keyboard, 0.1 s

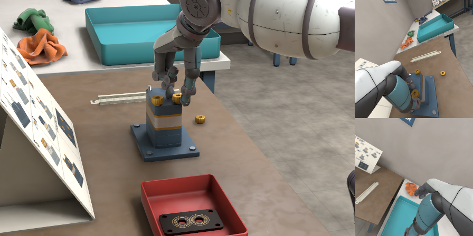R 57 140 1795, 0 100 0, -99 0 -13, 119, tips 21 -14 152, 30 130 154, 6 130 155. L 4 451 1154, 1 100 -1, 64 -1 -77, 16, tips 22 -33 153, 23 -83 155, 8 -55 93. Camera 585, 0 40 92, 100 -1 0

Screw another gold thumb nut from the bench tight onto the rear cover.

L> q7 x8 thumb 0 -1 0 index 0 1 0
